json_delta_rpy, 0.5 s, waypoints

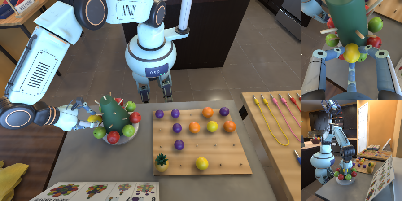R 361 -363 911, -23 51 -83, 91 -19 -37, 37, tips 0 -27 145, 24 13 145, -23 13 145. Base. Camera 721 -166 1426, -60 10 -80, 25 97 -7

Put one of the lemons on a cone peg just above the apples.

{"arm": {"position": {"x": -0.2, "y": 0.3, "z": -0.2}, "rotation": {"roll": 0.1, "pitch": 0.1, "yaw": 0.0}, "grip": 0.33, "thumb": {"thumb_x": 0.0, "thumb_y": -6.1, "thumb_z": 0.2}, "index": {"index_x": 5.1, "index_y": 2.6, "index_z": 0.3}, "middle": {"middle_x": -4.3, "middle_y": 2.6, "middle_z": 0.3}}, "base": {"forward": 0.0, "left": 0.1, "turn_left": 0.0}}
